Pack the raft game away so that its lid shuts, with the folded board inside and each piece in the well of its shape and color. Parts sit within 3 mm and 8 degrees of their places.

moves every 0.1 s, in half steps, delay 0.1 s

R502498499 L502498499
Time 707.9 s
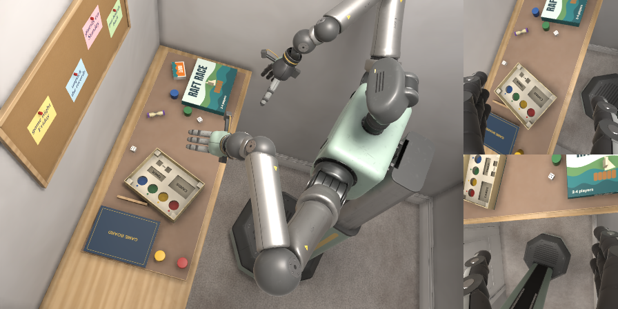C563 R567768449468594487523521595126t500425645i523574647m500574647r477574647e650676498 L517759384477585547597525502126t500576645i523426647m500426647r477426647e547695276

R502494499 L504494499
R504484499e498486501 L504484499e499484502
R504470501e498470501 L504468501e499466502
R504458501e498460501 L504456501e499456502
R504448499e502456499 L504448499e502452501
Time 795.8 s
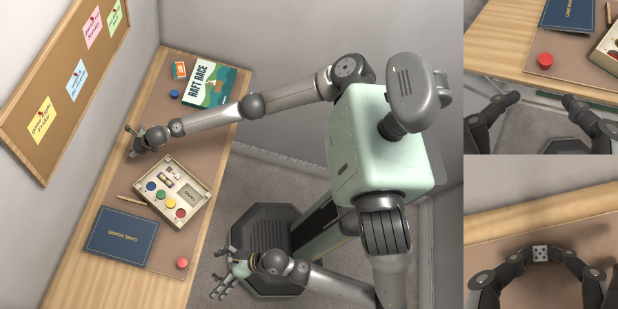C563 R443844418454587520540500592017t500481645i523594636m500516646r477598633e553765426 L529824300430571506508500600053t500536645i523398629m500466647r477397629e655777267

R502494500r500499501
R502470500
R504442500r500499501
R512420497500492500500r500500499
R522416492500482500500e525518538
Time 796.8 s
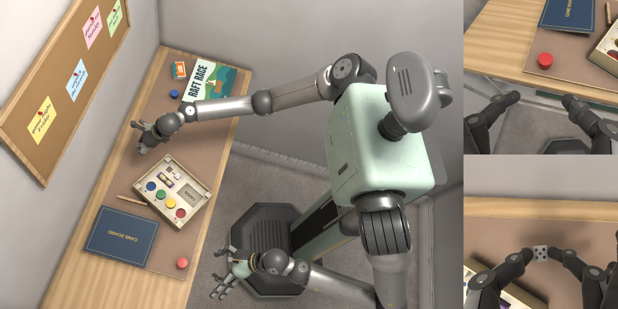C563 R455825411450586503503498600017t500481645i523593636m500516646r477592638e569776439 L529824300430571506508500600053t500536645i523398629m500466647r477397629e655777267

R556500472502448500500e529516516
R556500472502448500500e525512512
R554500472502448500500
R554500472502448500500
R554502472502448500500
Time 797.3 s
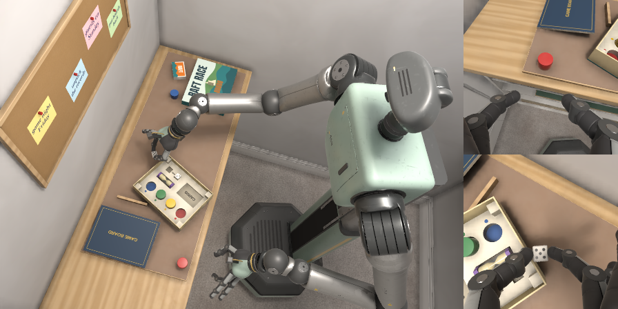C563 R470825403453586482456495589017t500481645i523593636m500516646r477592638e577780442 L529824300430571506508500600053t500536645i523398629m500466647r477397629e654777267

R554506472500448500500
R549512477500454500500
R533526486500470500500
R518534493500484500500
R508524497
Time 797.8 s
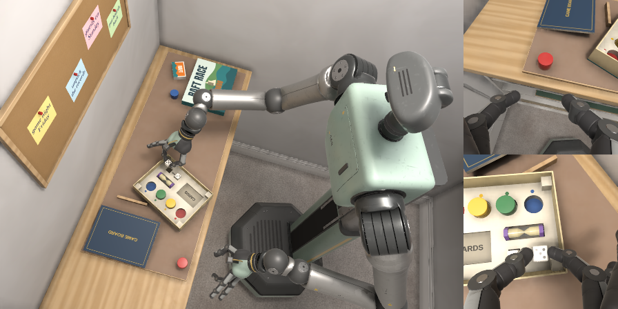C563 R482830397463586466425493565017t500481645i523593636m500516646r477592638e579780445 L529824300430571506508500600053t500536645i523398629m500466647r477397629e654777267

hold
R502500500
hold
R502500500
R500514502
R498528502
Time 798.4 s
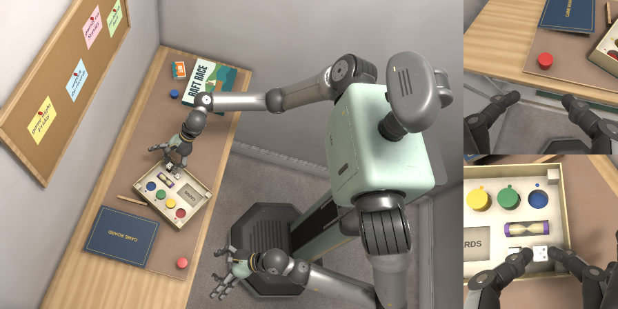C563 R482834397463586466424494565017t500481645i523593636m500516646r477592638e580780445 L529824300430571506508500600053t500536645i523398629m500466647r477397629e654777267

R498532502
R500526502
R502514500
hold
R502498500
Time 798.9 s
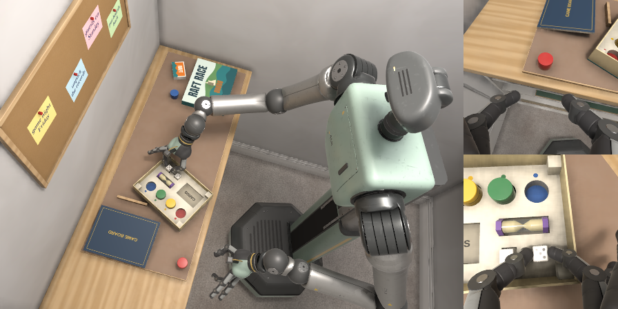C563 R481839397463586466424493565017t500481645i523593636m500516646r477592638e581781445 L529824300430571506508500600053t500536645i523398629m500466647r477397629e654777267

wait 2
R502500500
R502502500
R504506500
R502510500
R502508502
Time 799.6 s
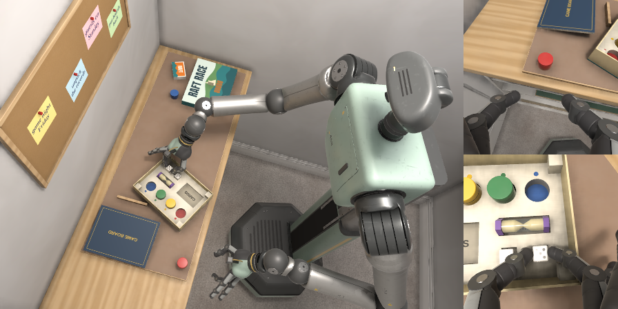C563 R482841397463586466424493565017t500481645i523593636m500516646r477592638e581781445 L529824300430571506508500600053t500536645i523398629m500466647r477397629e654777267

hold
hold
R502498500
Rt500502500m500498500r500504497
Rt500501500m500499500r500501499
Rt500499500m500500499r500501500
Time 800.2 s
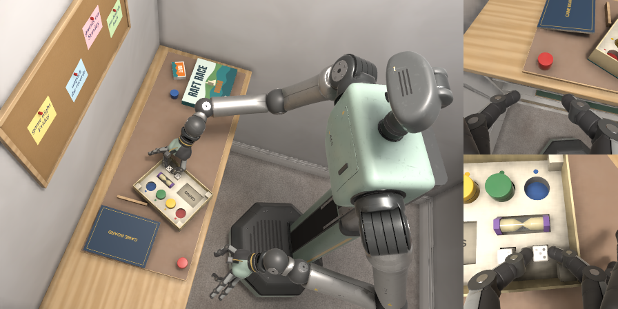C563 R482841397463586466424493565018t500481645i523593636m500517647r477593637e581781445 L529824300430571506508500600053t500536645i523398629m500466647r477397629e654777267

Rm500500499
Rt500498500m500501500r500501499
Rm500502500
Rt500498500
Rt500499500i500503498m500502500r500503498
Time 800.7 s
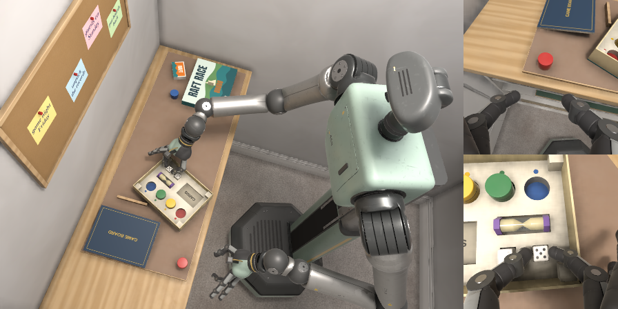C563 R482841397463586466424493565022t500479645i523594636m500518646r477593637e581781445 L529824300430571506508500600053t500536645i523398629m500466647r477397629e654777267

Rt500499500i500505497m500502500r500505496
hold
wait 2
Rr500501500
R502496500r500500501
R502476500 L490500503500506500500
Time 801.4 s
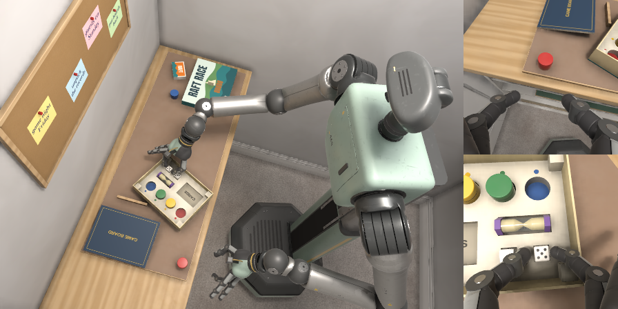C563 R482841397463586466424493565024t500478645i523598633m500520646r477598633e581781445 L529824300430571506508500600053t500536645i523398629m500466647r477397629e654777267

R502450502t500499500i500501499m500501501r500502499 L474500504498512498500
R507432514500504500500t500495500i500503497m500505501r500503497 L460500503498518498500
R516424529500512502500t500492500i500504497m500508500r500505496e505496520 L450502503498524498500
R526446550498520504500t500489500m500511500r500504496e530504530 L448500506498526500500
R533474570496526504500t500488500i500502498m500512500 L446500506498526500500
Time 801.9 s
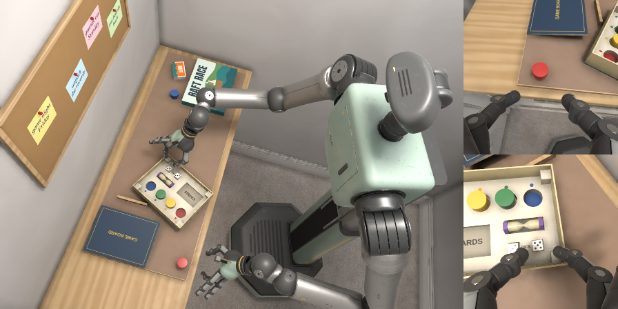C563 R485825405457585470432492573040t500471645i523602630m500528647r477601631e584781449 L516825302432571518528502596053t500536645i523398629m500466647r477397629e640779260

R539494575496528504500t500487500i500501499m500512500 L448500508498526500500
R537498576496528506500t500487500m500512500r500501499 L448500508498526500500
R537500576495530508500t500488500m500511500r500501499 L448512506500524502500
R537498576495530508500 L452526503500522502500
R537498576495528508500 L470536502500514502500
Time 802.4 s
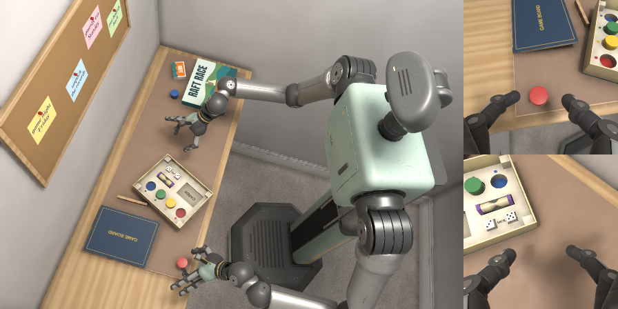C563 R494825424446582478453492588069t500456645i523602629m500543647r477602629e604784457 L503828304437571531547503588053t500536645i523398629m500466647r477397629e621780257

R537498576493528509500 L488536501500506502500
R537498576493528511500 L502526502
R537498576493528511500 L504508500
R537498574493526511500
R535500572491526511500
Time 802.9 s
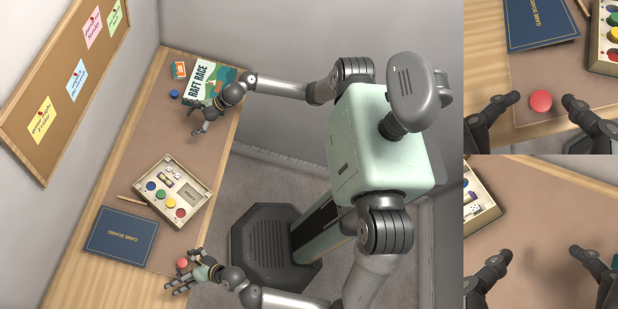C563 R503824445435575488478496597072t500454645i523602629m500544647r477602629e626783460 L502834304437570533549503587053t500536645i523398629m500466647r477397629e620781258

R528498558493522511500
R523498547495516508500
R514498525496510504500
R505500510498504502500
hold
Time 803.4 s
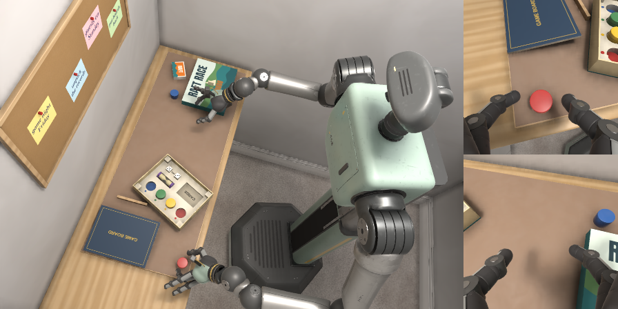C563 R507824455430571493490500600072t500454645i523602629m500544647r477602629e635783458 L501834304437571533549503587053t500536645i523398629m500466647r477397629e620781258

hold
L498524502
L496548504e493506513
L498554504e493506513
L500544502
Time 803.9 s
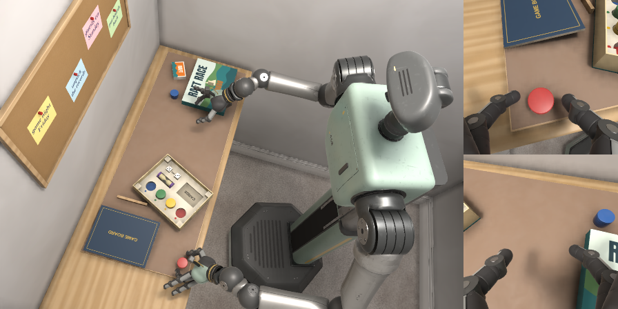C563 R507824455430571493490500600072t500454645i523602629m500544647r477602629e635782458 L501844305437571533549503587053t500536645i523398629m500466647r477397629e619782260

L502526500
hold
hold
Lt500498500m500503500
Lt500495500m500506500
R502498500 Lt500491500m500509500
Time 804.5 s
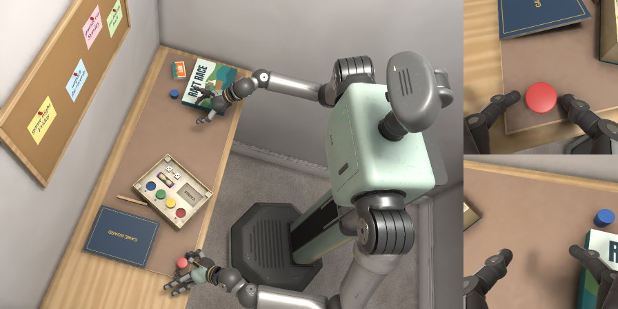C563 R507824455430571493490500600072t500454645i523602629m500544647r477602629e635783458 L501846305437571533549503587050t500535645i523398629m500468647r477397629e619783261

Lt500489500m500511500
Lt500495500m500506500
Lt500494500m500505500
Lt500498499m500505498
Lt500497499i500504503m500506498r500503502
Li500506505r500504503
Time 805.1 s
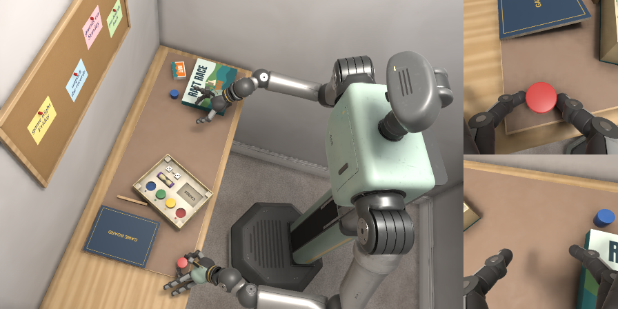C563 R507824455430571493490500600072t500454645i523602629m500544647r477602629e635783458 L501846305437571533549503587035t500528645i523398629m500475647r477397629e619783261

Li500506505r500504503
Li500505504r500506505
hold
Li500503502m500504499
L502494500
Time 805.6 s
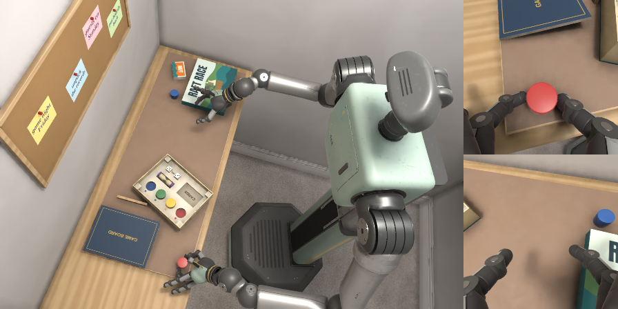C563 R507824455430571493490500600072t500454645i523602629m500544647r477602629e635783458 L501846305437571533549503587034t500528645i523405635m500476647r477405636e619783261

L502472500
L502446502
L501424508500502500500
L501416520498504500500
L497432550496506502500
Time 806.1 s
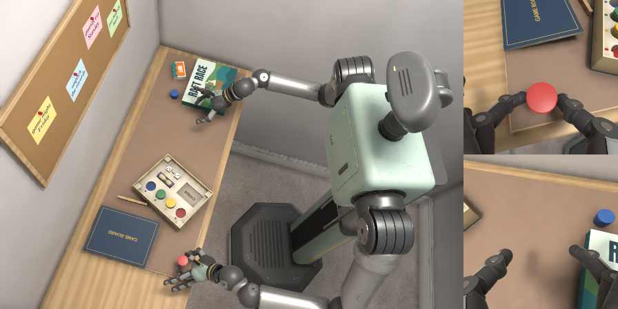C563 R507824455430571493490500600072t500454645i523602629m500544647r477602629e635782458 L500833306437571533550504587034t500528645i523406636m500476647r477406636e618781258

L496460580496510502500
L493484597496512502500e466518534
L493494599494512504500e467518538
L493498599494512504500e469518544
L495500599494512504500e469516546
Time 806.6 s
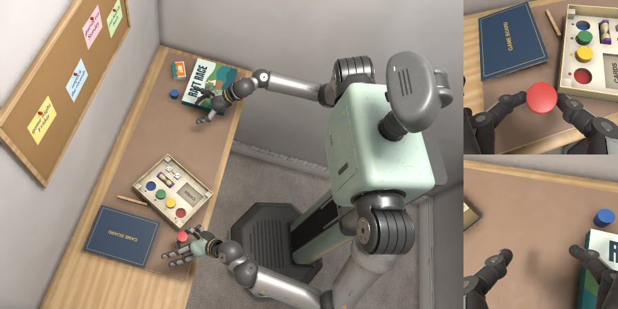C563 R507824455430571493490500600072t500454645i523602629m500544647r477602629e635783458 L498826329439571536557509581034t500528645i523406636m500476647r477406636e610786268

L494504593496512504500
L496508584496512504500
L498518558
L500528528498502502500
L501518508
